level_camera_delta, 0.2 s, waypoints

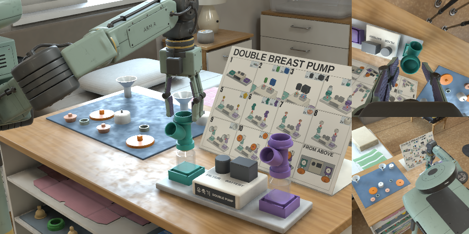R -6 440 1201, 0 100 0, -92 0 40, 57. Base. Camera 634, -2 35 93, 100 5 0

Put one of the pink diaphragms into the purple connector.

R499495503 B500500500
